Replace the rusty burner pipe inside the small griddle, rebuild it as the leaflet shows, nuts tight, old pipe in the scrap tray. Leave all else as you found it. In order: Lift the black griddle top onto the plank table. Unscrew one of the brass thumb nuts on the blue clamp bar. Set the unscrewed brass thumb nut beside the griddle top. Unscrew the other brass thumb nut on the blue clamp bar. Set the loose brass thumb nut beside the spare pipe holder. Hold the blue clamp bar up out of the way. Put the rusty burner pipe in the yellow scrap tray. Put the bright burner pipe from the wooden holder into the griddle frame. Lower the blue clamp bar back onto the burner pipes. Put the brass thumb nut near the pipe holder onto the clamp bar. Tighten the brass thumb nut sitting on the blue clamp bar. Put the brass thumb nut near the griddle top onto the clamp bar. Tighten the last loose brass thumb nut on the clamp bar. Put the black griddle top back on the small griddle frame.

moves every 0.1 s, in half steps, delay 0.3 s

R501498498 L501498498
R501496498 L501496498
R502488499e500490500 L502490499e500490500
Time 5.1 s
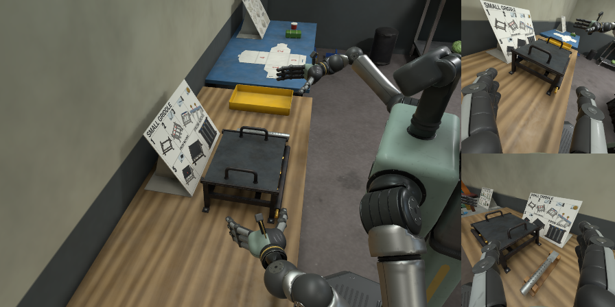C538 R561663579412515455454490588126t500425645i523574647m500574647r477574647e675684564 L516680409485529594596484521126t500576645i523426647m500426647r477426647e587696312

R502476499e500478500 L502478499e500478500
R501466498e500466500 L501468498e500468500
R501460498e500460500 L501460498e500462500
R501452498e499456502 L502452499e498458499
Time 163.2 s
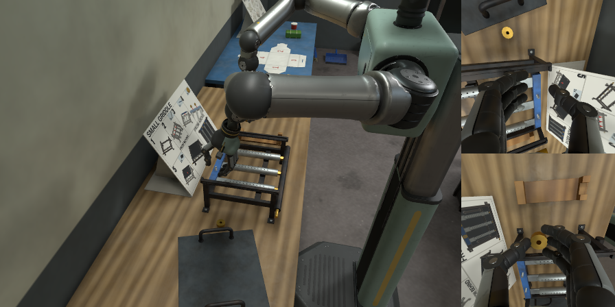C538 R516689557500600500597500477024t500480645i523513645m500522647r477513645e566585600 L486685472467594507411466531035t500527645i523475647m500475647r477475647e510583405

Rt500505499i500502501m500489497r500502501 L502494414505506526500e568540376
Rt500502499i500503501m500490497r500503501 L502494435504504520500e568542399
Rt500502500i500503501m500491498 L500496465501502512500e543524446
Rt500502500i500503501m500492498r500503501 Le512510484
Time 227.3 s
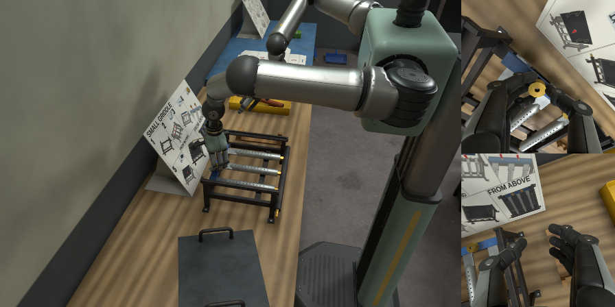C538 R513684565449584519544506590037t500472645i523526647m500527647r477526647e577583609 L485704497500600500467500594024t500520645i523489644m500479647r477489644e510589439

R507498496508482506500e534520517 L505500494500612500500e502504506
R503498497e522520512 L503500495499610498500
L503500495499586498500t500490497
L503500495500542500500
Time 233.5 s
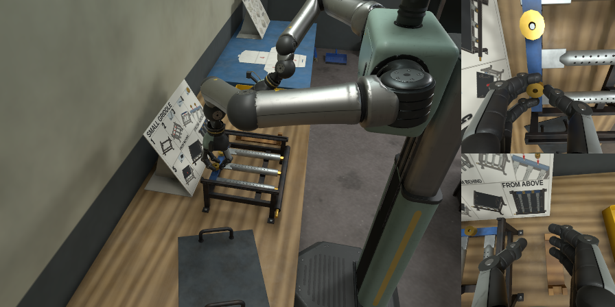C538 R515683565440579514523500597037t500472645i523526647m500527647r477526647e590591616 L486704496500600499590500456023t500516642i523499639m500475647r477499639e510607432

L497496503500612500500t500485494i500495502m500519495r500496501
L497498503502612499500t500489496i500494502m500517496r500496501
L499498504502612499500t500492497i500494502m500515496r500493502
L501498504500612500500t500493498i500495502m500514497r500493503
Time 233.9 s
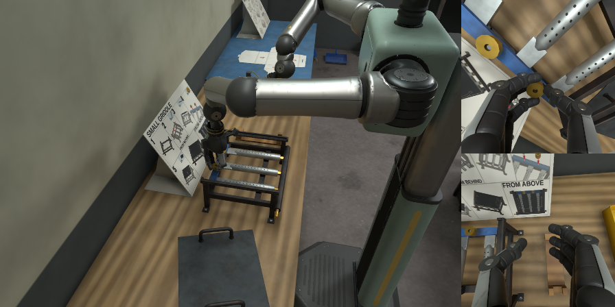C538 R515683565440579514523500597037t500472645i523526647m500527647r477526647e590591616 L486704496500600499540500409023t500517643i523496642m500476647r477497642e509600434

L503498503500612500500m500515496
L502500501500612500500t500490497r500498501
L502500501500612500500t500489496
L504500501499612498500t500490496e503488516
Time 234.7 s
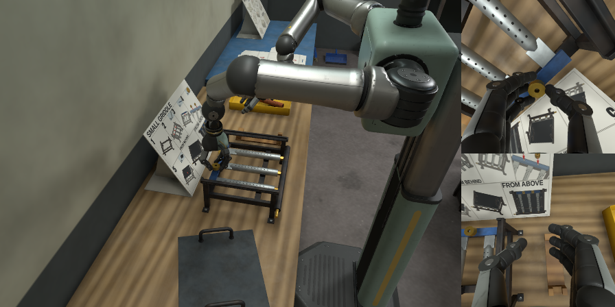C538 R515683565440579514523500597037t500472645i523526647m500527647r477526647e590591616 L485704496500600500402500478024t500520644i523489644m500478647r477489644e510589439

L506500498499612498500t500487496i500501500e500506506
L508500498500612500500t500487495m500514495e502504508
L507500496500610500500e502502508
L507500496500612500500t500488496e502502508
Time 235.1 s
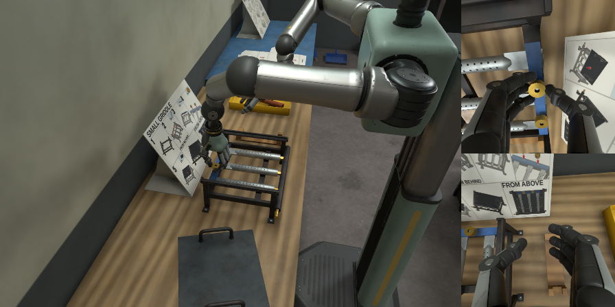C538 R515683565440579514523500597037t500472645i523526647m500527647r477526647e590591616 L485704497500600500419500558024t500520644i523489644m500478647r477489644e510590439

L507500496500612500500t500489496i500499500m500513496r500499500e501508504
L505500494499612498500e499502504
L505500494499612498500t500490496m500512496e499502504
L505500494500612500500e501506504
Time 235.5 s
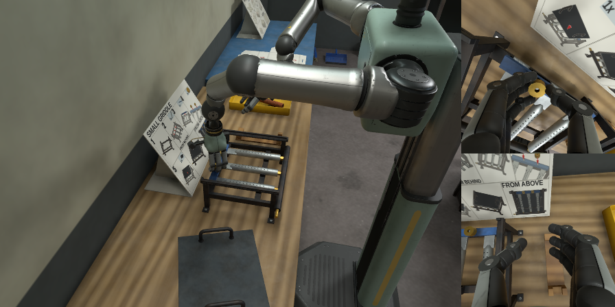C538 R515683565440579514523500597037t500472645i523526647m500527647r477526647e590591616 L485704497500600500478500598024t500520644i523489644m500478647r477490644e510589440

L505500494500610500500t500488496m500513496
L505500494500602500500t500487496i500501500m500514496r500501500
L503500495500564500500t500486495i500502499m500516495r500502499
L503500495500524500500t500486495i500503499r500503499
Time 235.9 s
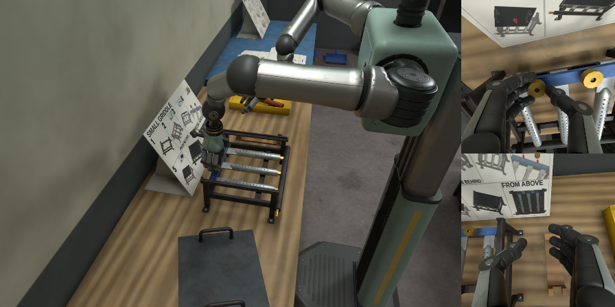C538 R515683565440579514523500597037t500472645i523526647m500527647r477526647e590591616 L485704497500600500565500576024t500520644i523488644m500478647r477489644e510588440

Lt500487496i500502500r500502500
Lt500489496i500500501m500514495r500500501
Lt500492497m500511497r500499500
Lt500497499i500500499m500504499
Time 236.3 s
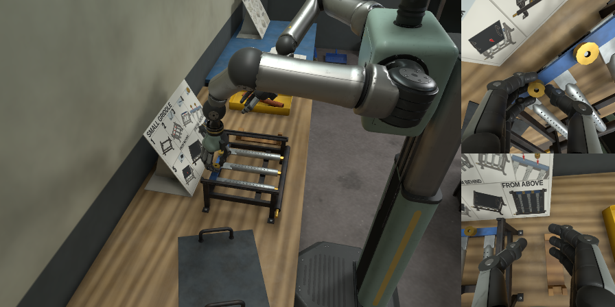C538 R515683565440579514523500597037t500472645i523526647m500527647r477526647e590591616 L486704497500600500584500554024t500519644i523490644m500478647r477491644e511586442

Lt500501500i500500499m500500501
Li500499499m500499500
Li500498500r500499500
Lt500501499i500498500m500499499r500498500
Lt500503499i500496500m500497499r500496500
Lt500506500i500491502m500496500r500491501
Lt500506501i500490503m500498500r500490502
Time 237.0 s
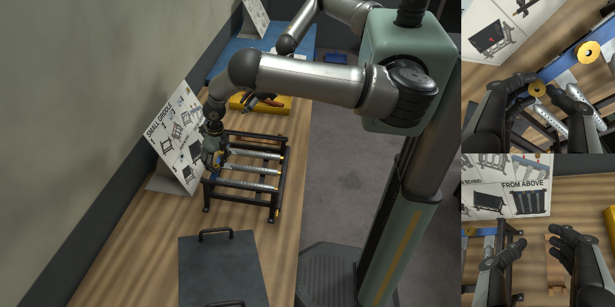C538 R515683565440579514523500597037t500472645i523526647m500527647r477526647e590591616 L486704497500600500584500554028t500521644i523489643m500476648r477489644e511586442

Lt500503501i500491502m500501500r500491502
L501498498500494500500i500494501m500502499
L501498498500454500500r500496501
L501498498500412500500
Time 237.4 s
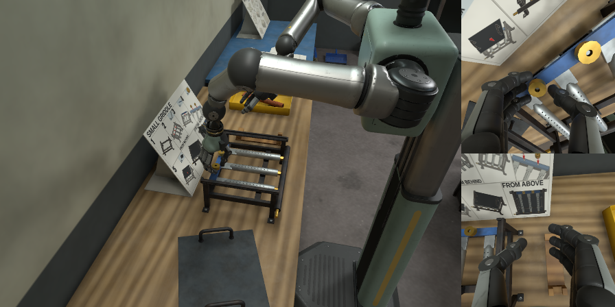C538 R515683565440579514523500597037t500472645i523526647m500527647r477526647e590591616 L486704497500600500584500554036t500526645i523479646m500473647r477480646e511586442

L501498498500394500500m500501500
L501498498500390500500
L501498498500392500500
L501498498501390502500
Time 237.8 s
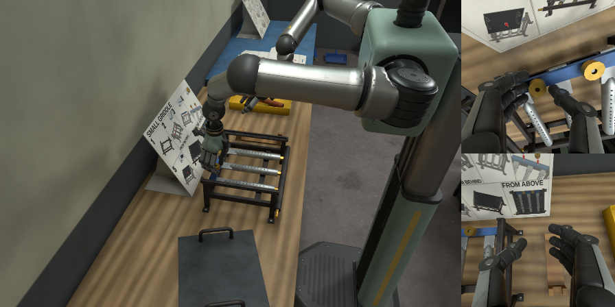C538 R515683565440579514523500597037t500472645i523526647m500527647r477526647e590591616 L485704497501600500544500590034t500527645i523476646m500475646r477476646e510591439

L501498498501390502500
L501498498500390500500
L501500498500390500500
L501500498500390500500
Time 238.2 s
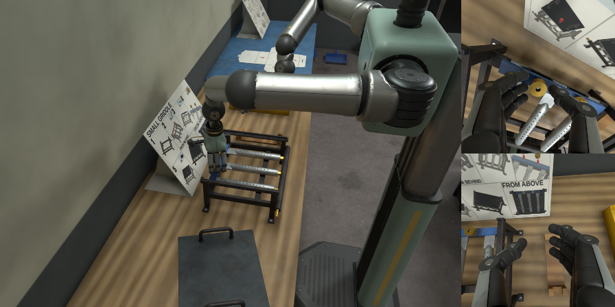C538 R515683565440579514523500597037t500472645i523526647m500527647r477526647e590591616 L485704497500600500464500593033t500527645i523476646m500476647r477476646e509598435

L501498498500390500500e501518502
L501498498500390500500e501508504
L502498499500392500500
L504498499500390500500e501520504
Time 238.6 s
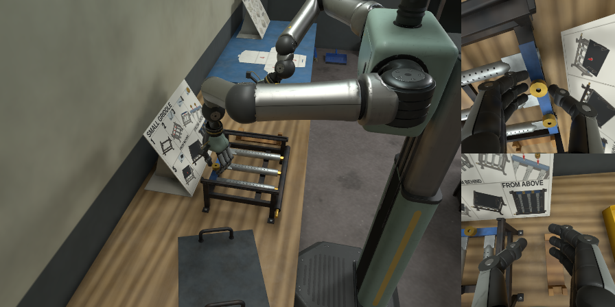C538 R515683565440579514523500597037t500472645i523526647m500527647r477526647e590591616 L485704496500600501410500544033t500527645i523476646m500476647r477476646e509603433

L501498498500390500500e500508506
L501498498500390500500e501500504
L501498498500390500500e501502504
L503498497500392500500e500498506
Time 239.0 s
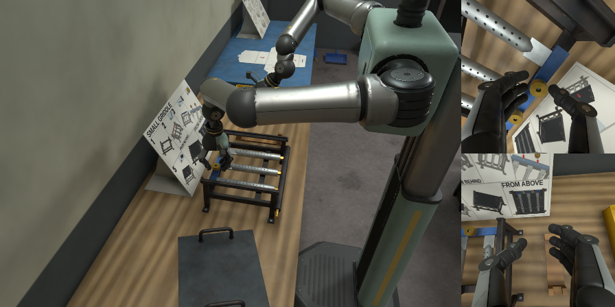C538 R515683565440579514523500597037t500472645i523526647m500527647r477526647e590591616 L485704496500600500407500464033t500527645i523476646m500476647r477476646e510606432

L504498499500390500500e501500504
L502498499501390502500e501500504
L501498498500390500500e500500508
L501498498500390500500e502502506
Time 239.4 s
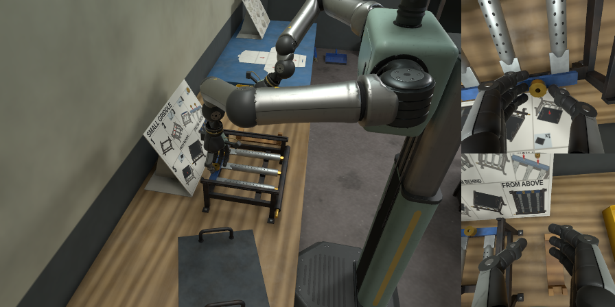C538 R515683565440579514523500597037t500472645i523526647m500527647r477526647e590591616 L485704497500600500474500404033t500527645i523476646m500476647r477476646e510606432

L503498497500390500500e501498504
L503498497500390500500
L501498498500392500500e500502508
L501500498500398500500
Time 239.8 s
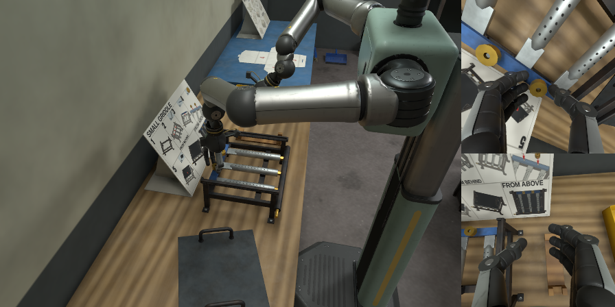C538 R515683565440579514523500597037t500472645i523526647m500527647r477526647e590591616 L485704497500600500545500411033t500527645i523476646m500476647r477476646e510606433

L501496498501436502500
L503498495500476500500
L501498498
hold
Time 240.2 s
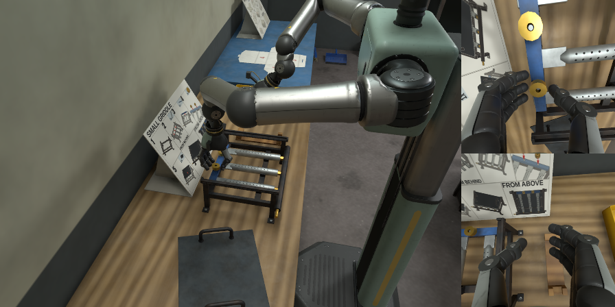C538 R515683565440579514523500597037t500472645i523526647m500527647r477526647e590591616 L485704497500600499595500469033t500527645i523476646m500476647r477476646e510607432

hold
hold
Lt500497500i500502500m500503500r500503500
Lt500495500i500504500m500505500r500505500
Lt500495500m500505500
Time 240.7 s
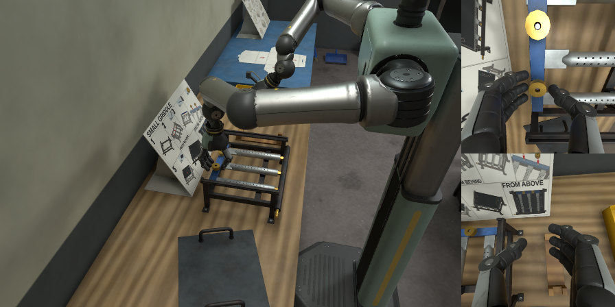C538 R515683565440579514523500597037t500472645i523526647m500527647r477526647e590591616 L485704497500600499595500470033t500527645i523476646m500476647r477476646e510607433

Lt500495500i500504500m500499500r500505500
Lt500499500i500499501m500501500r500499500
Lt500484494i500507498m500510497r500507498
Lt500469484i500515494m500520493r500515494
Lt500463478i500519492m500524491r500519492
